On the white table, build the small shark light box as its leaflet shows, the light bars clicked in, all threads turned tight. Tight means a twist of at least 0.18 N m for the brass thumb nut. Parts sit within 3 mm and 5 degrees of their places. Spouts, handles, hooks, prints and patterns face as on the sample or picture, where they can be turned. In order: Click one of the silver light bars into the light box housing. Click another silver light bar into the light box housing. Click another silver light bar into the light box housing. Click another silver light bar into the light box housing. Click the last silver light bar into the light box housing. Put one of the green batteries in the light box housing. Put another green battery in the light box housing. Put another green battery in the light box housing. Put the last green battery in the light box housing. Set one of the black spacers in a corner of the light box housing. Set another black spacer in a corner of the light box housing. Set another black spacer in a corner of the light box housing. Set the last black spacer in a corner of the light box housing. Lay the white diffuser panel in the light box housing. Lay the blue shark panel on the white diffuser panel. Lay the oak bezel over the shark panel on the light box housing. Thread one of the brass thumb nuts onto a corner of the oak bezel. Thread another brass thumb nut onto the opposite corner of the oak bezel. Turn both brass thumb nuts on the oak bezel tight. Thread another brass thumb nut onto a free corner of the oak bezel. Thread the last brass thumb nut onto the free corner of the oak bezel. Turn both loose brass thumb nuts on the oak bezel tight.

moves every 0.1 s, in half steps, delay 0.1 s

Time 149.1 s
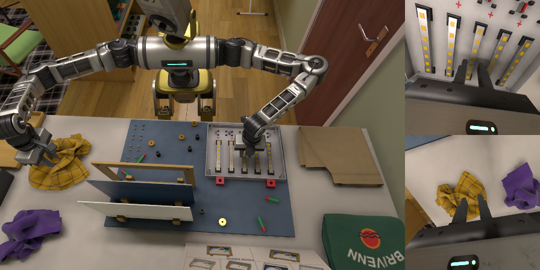C559 R371688338500600500494500400025e355655405 L544718356500600498600500497024e595647403

L514488401492482498500
L515500399492482498500
L516502396489484497500
L515500394487484498500
L515500394487482498500
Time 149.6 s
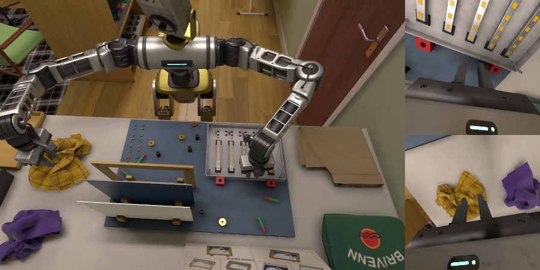C559 R371688338500600500494500400025e355655405 L547715332503600492599498511024e587646393

L515502394488482500500
L514504397490484499500
L514508404490484499500
L512514414488484500500
L511524440
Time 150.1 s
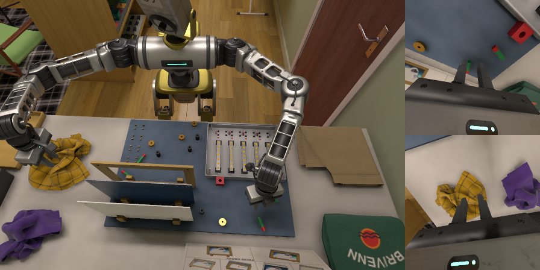C559 R371688338500600500494500400025e355655405 L551716304505598484596499527024e573649380

L507530464
L504522484
hold
hold
L500500500
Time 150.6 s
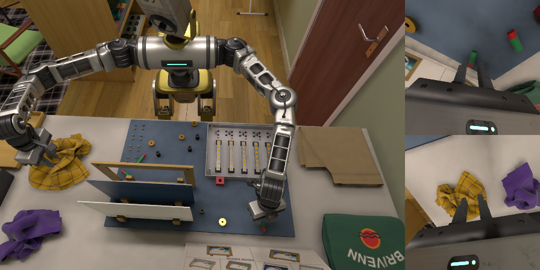C559 R371688338500600500494500400025e355655405 L553721295506598481595500531024e566654375

L499504498
L500518496499500498500
L502532492
L502536492
L500530493
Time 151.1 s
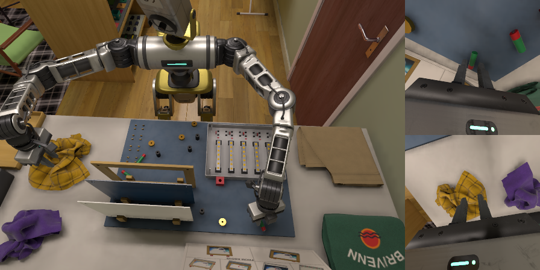C559 R371688338500600500494500400025e355655405 L553724294507598480595500531024e565656374

L501518495
L501508497498500501476
L500504500
hold
hold
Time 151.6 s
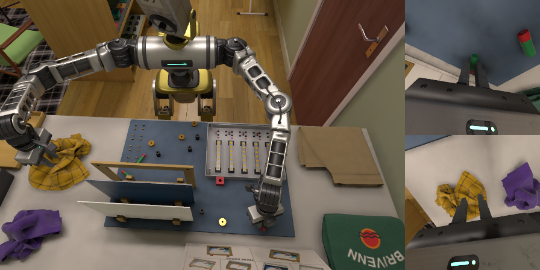C559 R371688338500600500494500400025e355655405 L553728293506598479595500531012e563659373

L501498502502500499500
L499474510
L496450521500504500500e528456516
L496440549500522500500e560446539
L495450579500544500500
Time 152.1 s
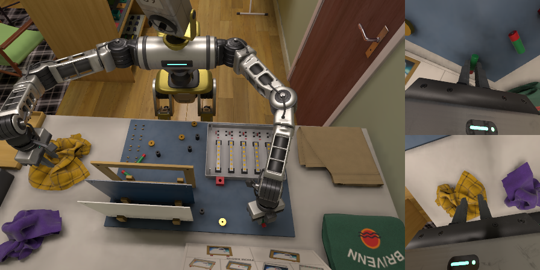C559 R371688338500600500494500400025e355655405 L552722296506598479596500528012e566655375

L497470599500558500500
L498490608503566501500
L498500612503568501500
L498502612502568499500
L498500612502568499500
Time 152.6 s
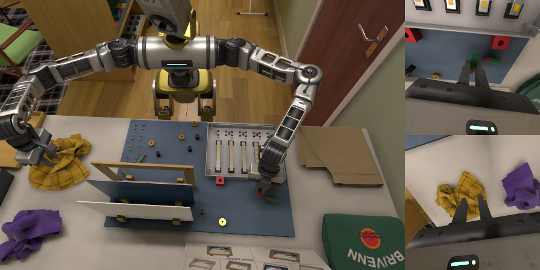C559 R371688338501600500494500400025e355655405 L552717324495598479596499473012e589649394

L498500612502568499500
L498502612501568502500
L501500613501568502500
L501500613502568499500
L499500614502570499500
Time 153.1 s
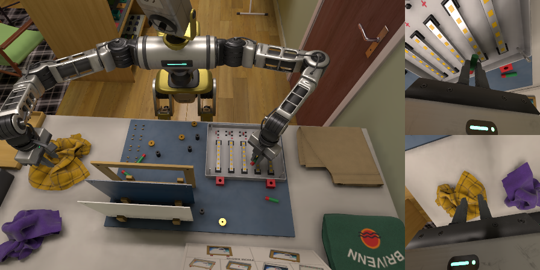C559 R371688338501600500494500400025e355655405 L552717357483598487558499418012e603655422

L499502614502570499500
L503502612502568499500
L502508603502566499500
L501518590502560499500
L503530561502538499500e497518546
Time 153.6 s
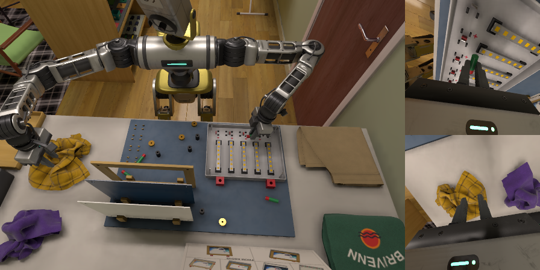C559 R371688338501600500494500400025e355655405 L552718383480598498506499400012e606660440

L503536533e496514525
L502524511501502502500e498506508
L501508502e498504504
L500502500500500500500e500502500
L500500500
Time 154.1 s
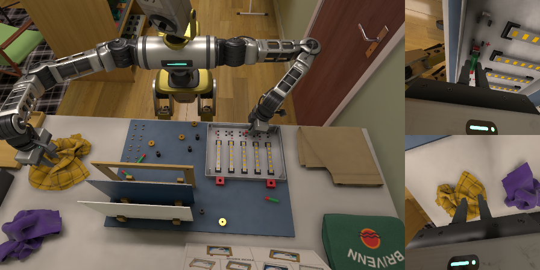C559 R371688338500600500494500400025e355655405 L552724389479598500495499400012e605663447

hold
hold
L500506500
L500512500
L502514499503500501500
L500516500
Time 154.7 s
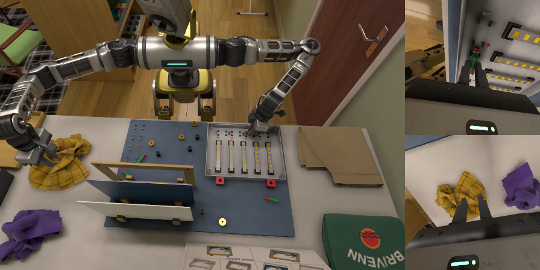C559 R371688338500600500494500400025e355655405 L552725389480598501495500400012e606662446

L501518502
L500522504
L501528506502500499500
L501530506503500498500
L503526505
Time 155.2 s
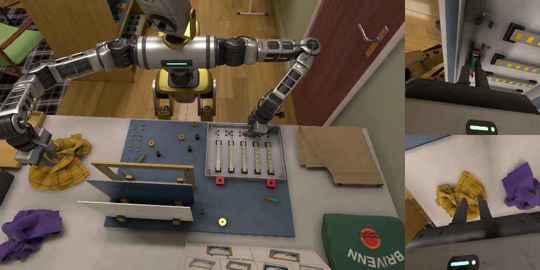C559 R370688338501600500494500400025e355655405 L552728389479598501494500400012e606662446

hold
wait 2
L502514503
L501504502502500499510
L501502502500500500500
hold
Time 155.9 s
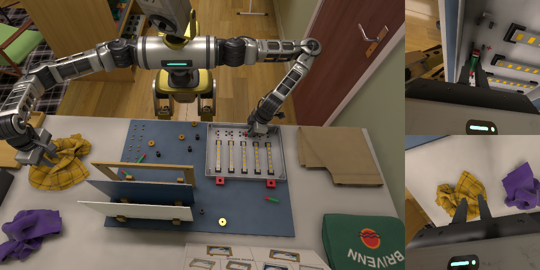C559 R371688338500600500494500400025e355655405 L552728389479598502494500400022e606662446

hold
hold
hold
L506476499
L511448496
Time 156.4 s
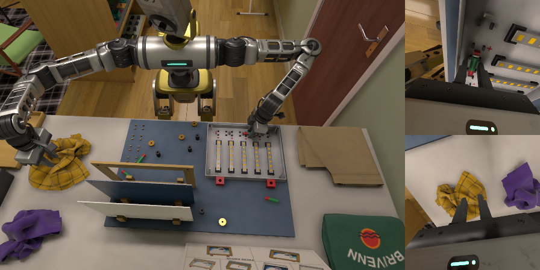C559 R371688338500600500494500400025e355655405 L553726389479598501494500400022e606662446

L515426486
L519420473
L522436446500504496500
L520460419499510491500
L515484403499510491500
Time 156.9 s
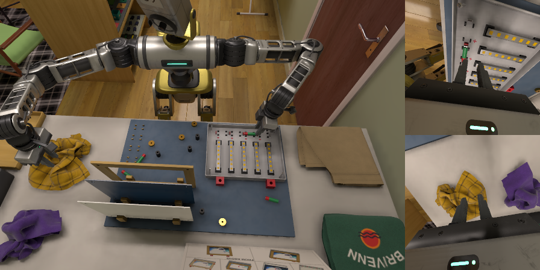C559 R371688338500600500494500400025e355655405 L557710380481598501492500400022e606660443

L513496400498510492500
L513500400497510490500e482464413
L513502400497510490500
L515500399497508490500
L513502400498508492500
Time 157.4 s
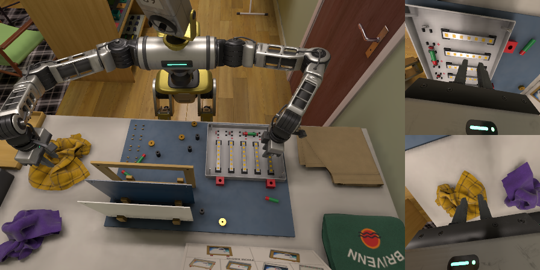C559 R371688338500600500494500400025e355655405 L561708354489599501483500402022e602651418

L515502399498510492500
L515502399498510492500
L515506399498510492500
L514512404497510490500
L511532420498508492500
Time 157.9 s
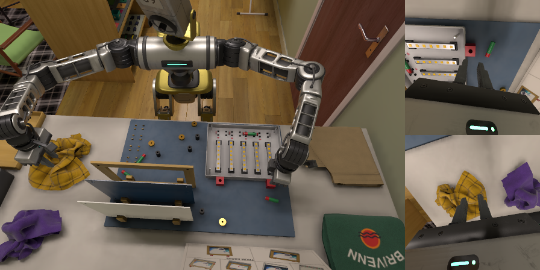C559 R371688338500600500494500400025e355655405 L564709326497600501474500403022e590648396

L509552439499506494500
L508558465
L505550488
L502530499
hold
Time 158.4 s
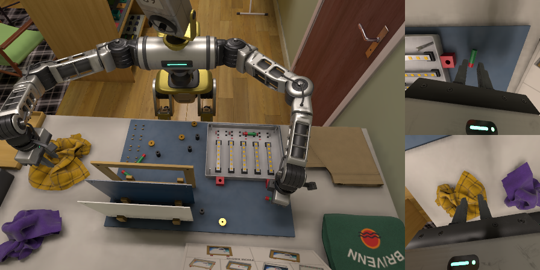C559 R371688338500600500494500400025e355655405 L566720316500600501471501404022e580653385

hold
hold
L503516501
L503532501
L500538500e496510498
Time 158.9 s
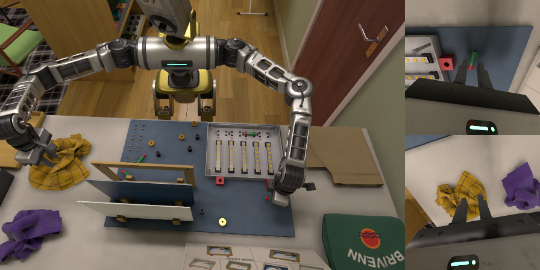C559 R371688338500600500494500400025e355655405 L566724316500600500471500404022e580655385

L500530500498500501500e498506497
L500518500
L501510502
hold
hold
